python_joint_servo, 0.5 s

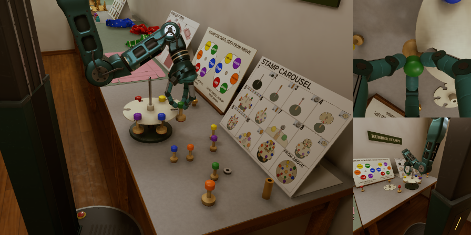R joints -19 4 116 -38 -101 -125, 412 41 979, -1 -1 -100, -63 77 0, 22, tips 0 -18 152, 18 10 152, -16 10 152. Torso joints 813. Base. Camera 365 -895 1451, 3 87 -49, 100 -2 2
arm.servo_j([-0.324, 0.074, 2.018, -0.662, -1.763, -2.180])
arm.gripper.move(0.022)
arm.move_thumb(0.000, -0.018, 0.152)
arm.move_index(0.018, 0.010, 0.152)
arm.move_middle(-0.016, 0.010, 0.152)
torso.move(0.813)
base.move(0.000, 0.000, 0.000)

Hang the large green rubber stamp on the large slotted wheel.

arm.servo_j([-0.352, -0.006, 2.095, -0.679, -1.775, -2.163])
arm.gripper.move(0.007)
arm.move_thumb(0.000, -0.013, 0.150)
arm.move_index(0.012, 0.005, 0.149)
arm.move_middle(-0.010, 0.005, 0.149)
